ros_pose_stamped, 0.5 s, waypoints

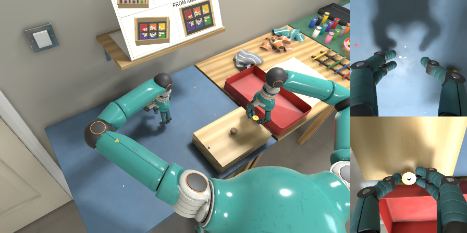R 458 -102 83, 2 0 -100, 87 49 2, 25, tips 0 -22 145, 12 21 147, -12 21 147. L 527 309 32, 11 6 -99, 86 49 12, 45, tips 0 31 146, 12 -31 147, -12 -30 146. Base. Camera -139 320 862, 62 -8 -78, -8 -100 3
right_pose: {position: {x: 0.4581, y: -0.1016, z: 0.0835}, orientation: {x: 0.504, y: 0.863, z: 0.004, w: 0.009}}
right_gripper: {position: 0.0253}
right_thumb: {thumb_x: 0.0000, thumb_y: -0.0217, thumb_z: 0.1451}
right_index: {index_x: 0.0115, index_y: 0.0205, index_z: 0.1468}
right_middle: {middle_x: -0.0115, middle_y: 0.0208, middle_z: 0.1471}
left_pose: {position: {x: 0.5272, y: 0.3093, z: 0.0325}, orientation: {x: 0.502, y: 0.862, z: 0.054, w: 0.031}}
left_gripper: {position: 0.0448}
left_thumb: {thumb_x: 0.0000, thumb_y: 0.0313, thumb_z: 0.1456}
left_index: {index_x: 0.0115, index_y: -0.0307, index_z: 0.1465}
left_middle: {middle_x: -0.0115, middle_y: -0.0305, middle_z: 0.1463}
base: {forward: 0.0000, left: 0.0000, turn_left: 0.000}

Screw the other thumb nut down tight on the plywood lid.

right_thumb: {thumb_x: 0.0000, thumb_y: -0.0225, thumb_z: 0.1452}
right_middle: {middle_x: -0.0115, middle_y: 0.0207, middle_z: 0.1471}
left_pose: {position: {x: 0.6320, y: 0.3542, z: 0.0235}, orientation: {x: 0.504, y: 0.864, z: 0.002, w: 0.000}}
left_gripper: {position: 0.0451}
left_thumb: {thumb_x: 0.0000, thumb_y: 0.0317, thumb_z: 0.1456}
left_index: {index_x: 0.0115, index_y: -0.0311, index_z: 0.1464}
left_middle: {middle_x: -0.0115, middle_y: -0.0314, middle_z: 0.1462}
base: {forward: 0.0000, left: 0.0003, turn_left: 0.000}
